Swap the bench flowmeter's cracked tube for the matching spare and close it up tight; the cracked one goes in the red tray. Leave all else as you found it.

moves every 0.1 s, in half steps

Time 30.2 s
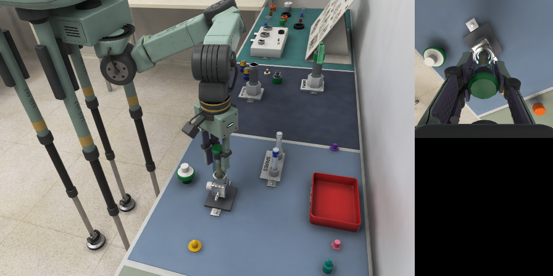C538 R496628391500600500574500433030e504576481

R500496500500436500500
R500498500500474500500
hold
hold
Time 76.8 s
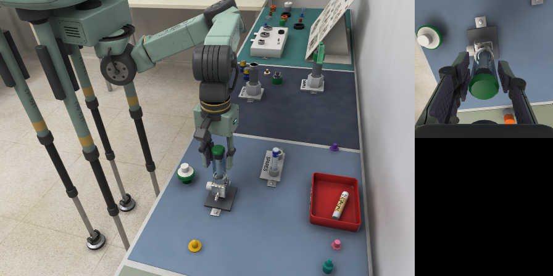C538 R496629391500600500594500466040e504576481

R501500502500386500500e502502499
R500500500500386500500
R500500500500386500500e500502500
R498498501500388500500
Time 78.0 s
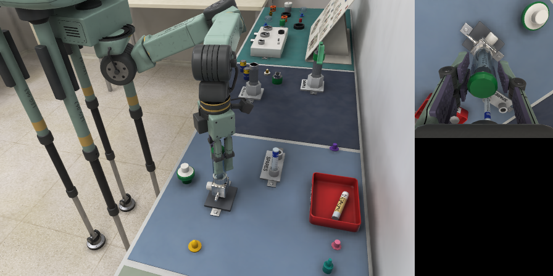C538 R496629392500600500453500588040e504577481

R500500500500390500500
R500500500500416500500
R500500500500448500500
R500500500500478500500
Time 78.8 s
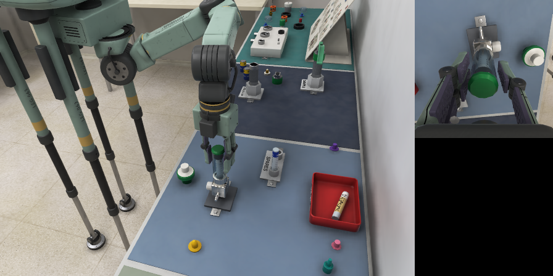C538 R496629392500600500410500543040e502571482

hold
hold
hold
hold
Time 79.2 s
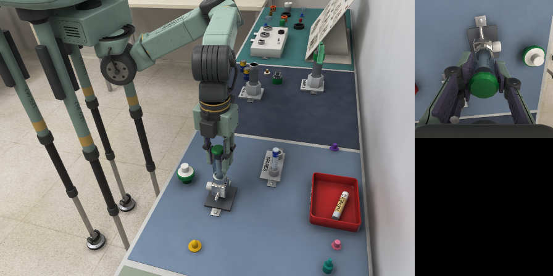C538 R496629392500600500410500543030e502571482

hold
hold
R500500500500544500500e509522499
R500500500500588500500
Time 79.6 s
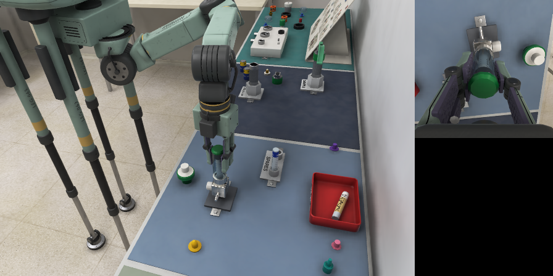C538 R496629392500600500414500551030e502573482

R500500500500614500500
R500500500500614500500
R500500500500612500500
R500500500501612502500
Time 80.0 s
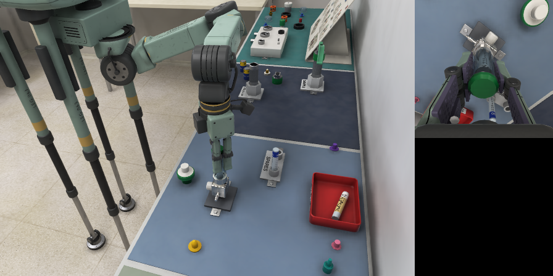C538 R496629391501600500478500598030e505580481

R498500501501612502500
R498500501500614500500
R498500501500612500500e510534493
R498500501500614500500e505516497
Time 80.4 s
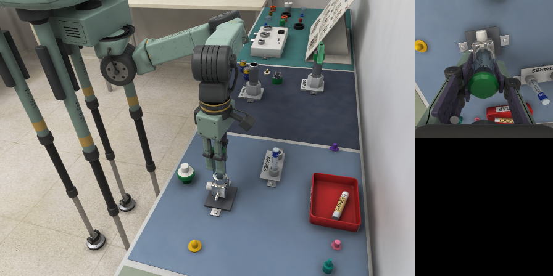C538 R496629391500600499554500584030e507585480

R498500501500614500500e500498500
R498500501500616500500
R500500503502614499500e502508499
R500500503502614499500e498494501
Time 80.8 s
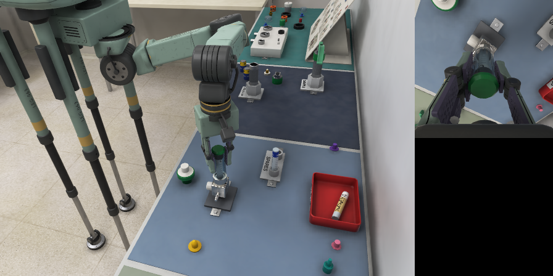C538 R496629391500600499598500519030e507587479

R500500503502612499500
R501500502502614499500
R501500502502612499500e498492504
R501500502502612499500
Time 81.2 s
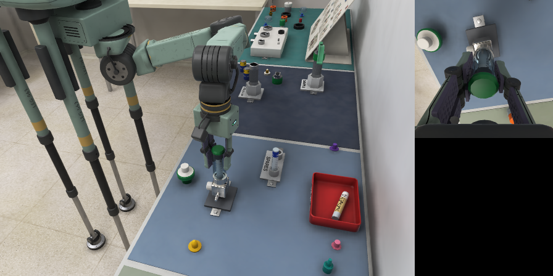C538 R496629391499600500587500451030e507587479

R501500502499612498500
R501500502499612498500e500498503
R501500502499612498500e497486502
R501500502499612498500
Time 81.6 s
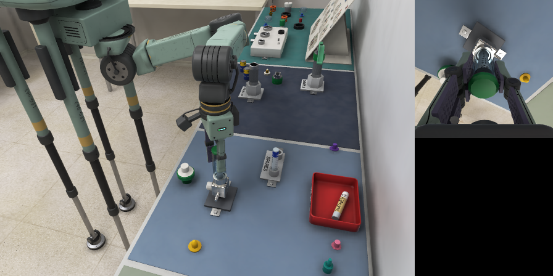C538 R496629391499600500516500401030e507586479

R501500502499610498500e502506499
R501500502499612498500e498492501
R501500502499614498500
R503500500499614498500
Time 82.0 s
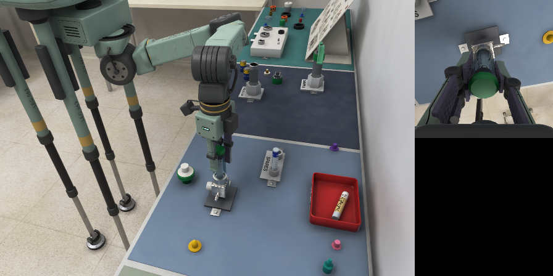C538 R496629391500600500441500419030e507586479

R502500499500612500500e498494501
R502500499500608500500
R500500500500582500500
R500500500500550500510
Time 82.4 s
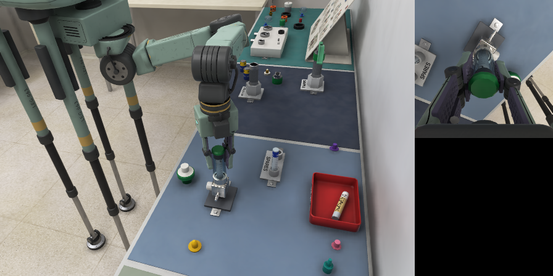C538 R496629391500600500402500478030e507587479

R500500500500524500500
hold
hold
R500500500500492500500
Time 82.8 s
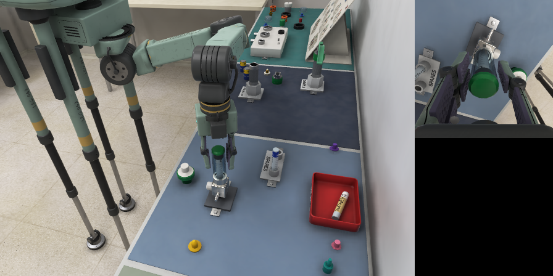C538 R496629391500600500401500489040e507588479

R500500500500456500500e496482508
R500500500500416500500
R500500500500394500500
R502500499500388500500
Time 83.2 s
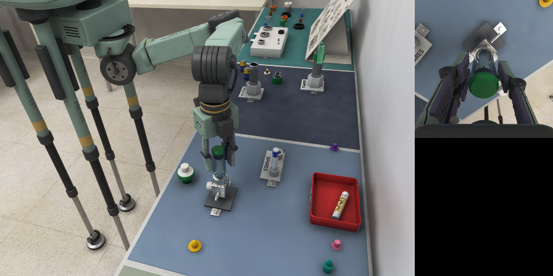C538 R496629391500600500418500443040e506583480

R502500499500388500500
R500500500500388500500
R500500500500388500500
R500498500500386500500
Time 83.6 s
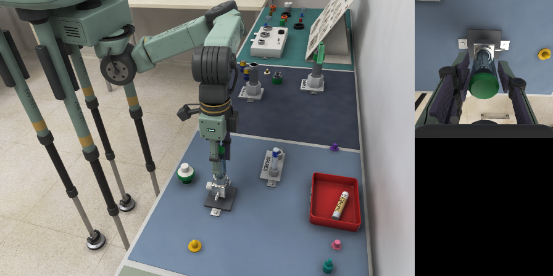C538 R496629391500600500483500401040e504578481

R500498500498388501500e500496503
R501500502500386500500
R501502502500388500500e504512499
R500500500500388500500
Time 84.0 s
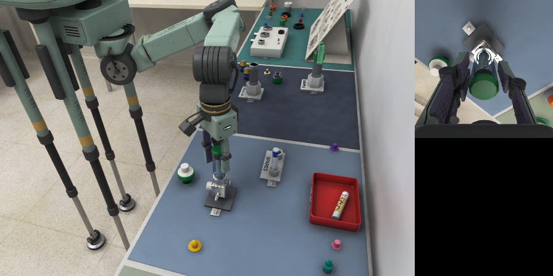C538 R496629391500600500551500414040e504576481

R500500500500390500500e498498501
R502498499500386500500e500502500
R500500500500388500500
R500502500500388500500e501500502
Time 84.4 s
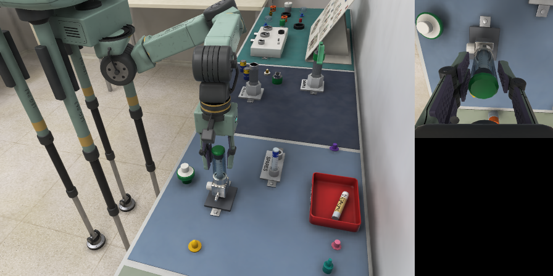C538 R496629391500600500599500486040e504576481

R500500503500388500500e501502502
R498500501500390500500e501502502
R500500500500386500500e502506499
R500498500500388500500
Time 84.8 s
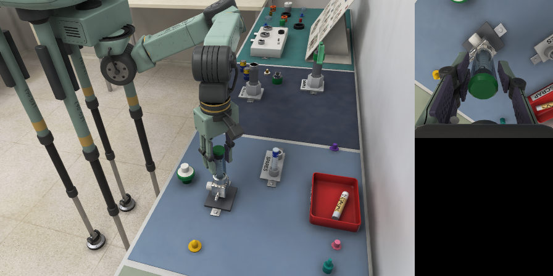C538 R496629391500600500579500561040e504577481

R500500500500388500500e500500500
R500500500500388500500e502502499
R500502500500388500500
R500500500500388500500e500502500
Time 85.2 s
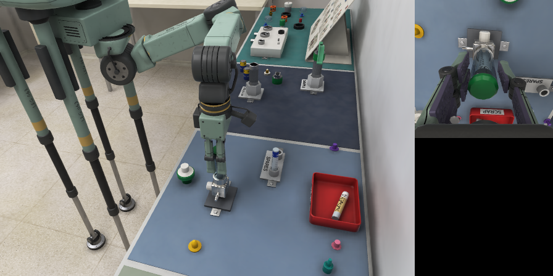C538 R496629391500600500513500599040e504576481

R500498500500386500500
R500502500498388501500e503508500
R500500500500386500500e503504500
R498500501501394502500
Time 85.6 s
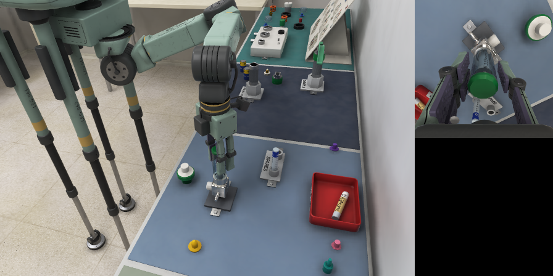C538 R496629392500600500437500578040e504577481

R500498500500420500500
R500500500500448500500
R499500498500478500500
R502500499500492500500
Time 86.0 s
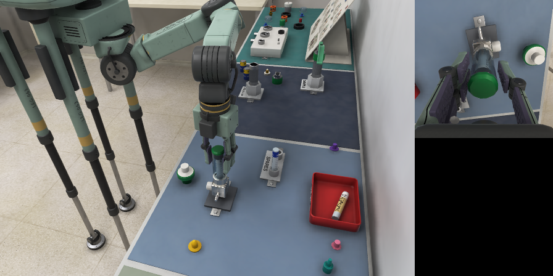C538 R496629391500600500411500546040e503574481

R500500500
R500500500500500500480
hold
R500500500
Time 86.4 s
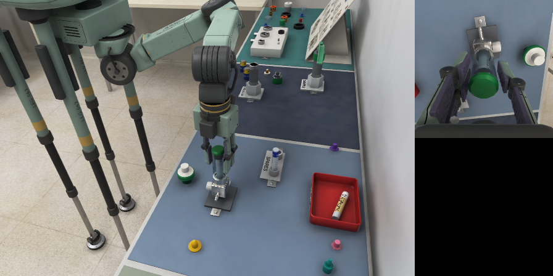C538 R496629391500600500411500545037e503574481

hold
hold
hold
hold
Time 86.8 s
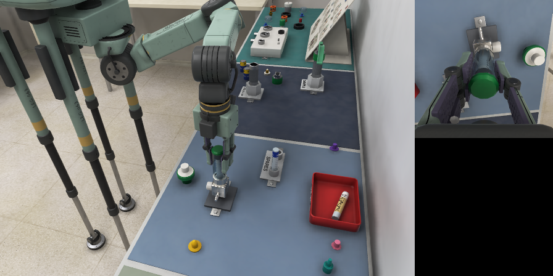C538 R496629391500600500411500545030e503574481

hold
R500500500500546500500
R501500502500590500500e513534498
R501500502500612500500
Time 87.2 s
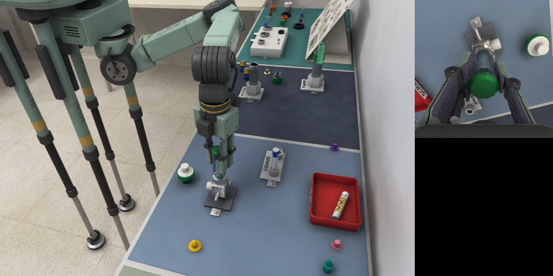C538 R496629391500600500422500562030e504576481

R501500502500614500500
R500500500500616500500
R500500500500614500500
R501500502500616500500
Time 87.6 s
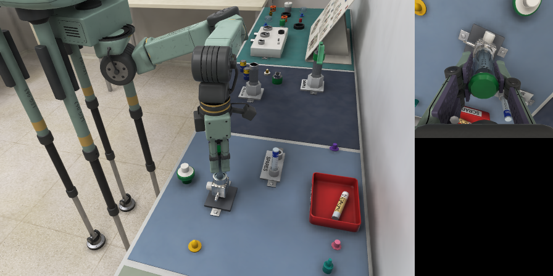C538 R496629391500600500501500600030e506583480

R501500502500616500500
R501500502500614500500e503512498
R500500500500616500500e500502500
R500500500500614500500
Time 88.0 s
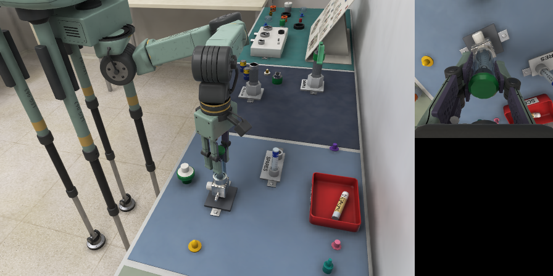C538 R496629391500600500573500568030e507586479

R500500500500614500500e502508499
R500500500500614500500e500494503
R500500500500616500500
R500500500500614500500
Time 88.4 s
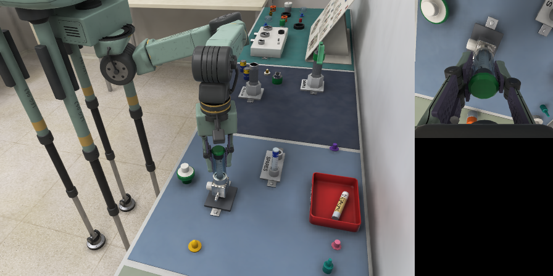C538 R496629391500600500600500505030e507586479

R500500500500616500500e498496501
R500500500500614500500
R500500500500614500500
R500500500500614500500e499494506
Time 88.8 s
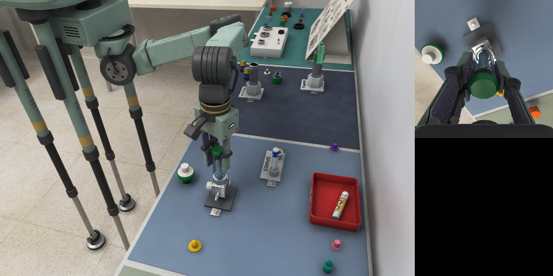C538 R496629391500600500565500424030e507587479

R500500500500616500500
R500500500500616500500
R500500500500610500500e500498503
R500500500499598498500e496484505
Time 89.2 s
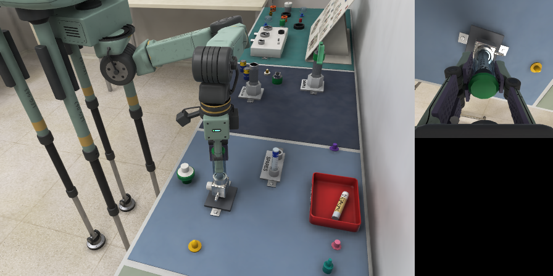C538 R496629391500600500490500401030e507587479

R500500500499584498500
R500500500500576500500
R500500500500574500500
R500500500500576500500e500496503
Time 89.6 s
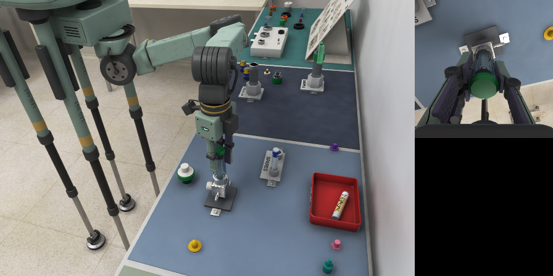C538 R496629391500600500438500421031e507587479

R498500501500570500500e496482508
R498500501500544500500
R500500500500520500500
hold
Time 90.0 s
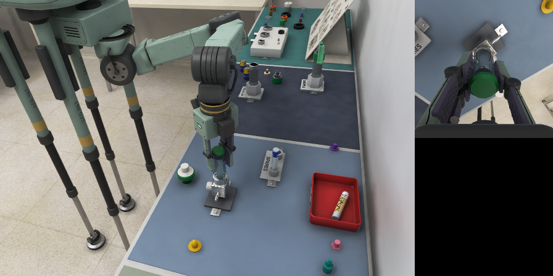C538 R496629391500600500417500445030e507585479

hold
R500500500500502500522
hold
hold
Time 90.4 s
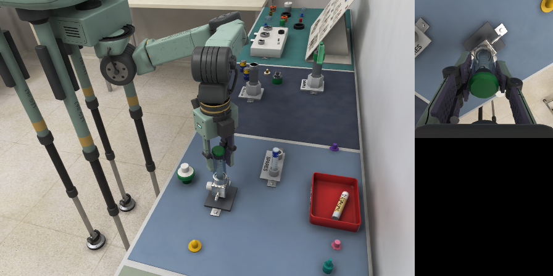C538 R496629391500600500416500445037e507585479

hold
hold
hold
R500498500500500500540
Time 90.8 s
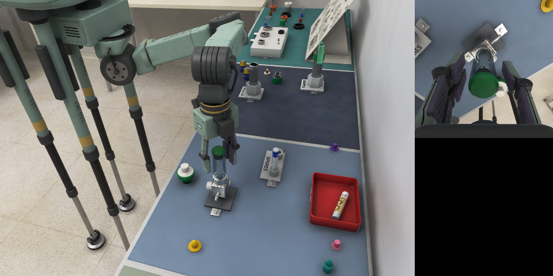C538 R496629391500600500416500446052e507585479

R500480503500500500540
R495458506499500498540
R487436517495498496540
R478428531491498494540
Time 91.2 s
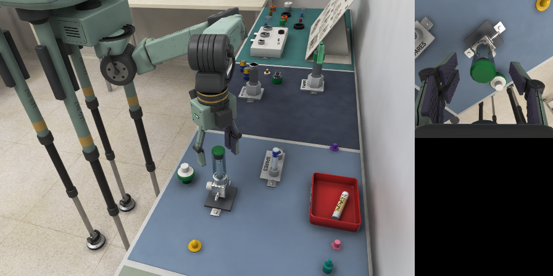C538 R495624392501600499416500446072e506582481

R468436545483496490540
R460454553477494485535
R457470557476492483500
R460476553477492485500
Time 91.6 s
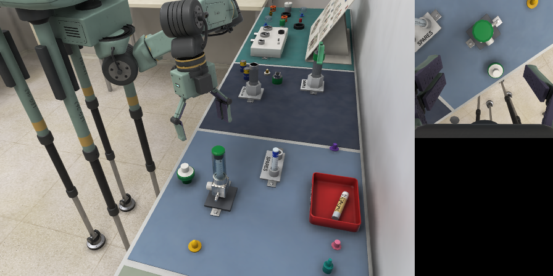C538 R487611403511598484418500442112e504577496

R467484543482494488500
R478488531487496492500
R489494515495498496500
hold
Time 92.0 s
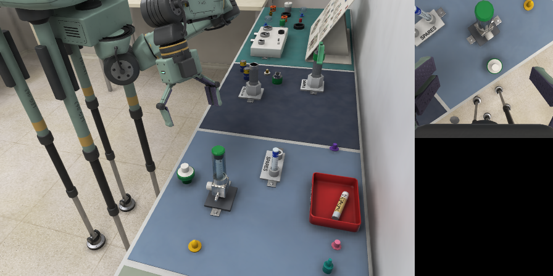C538 R482609410519595475420500439120e503576506

hold
hold
hold
hold
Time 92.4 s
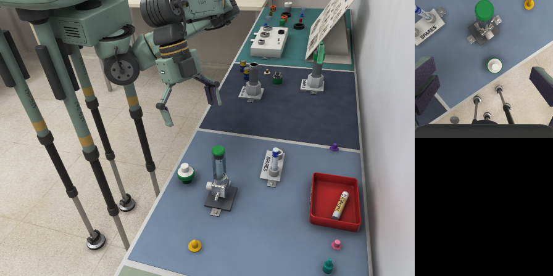C538 R482609410519595475420500439120e503576505

hold
hold
hold
hold
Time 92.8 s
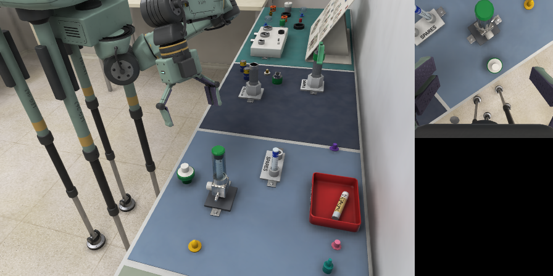C538 R482609410519595475420500439120e503576505

hold
hold
hold
hold
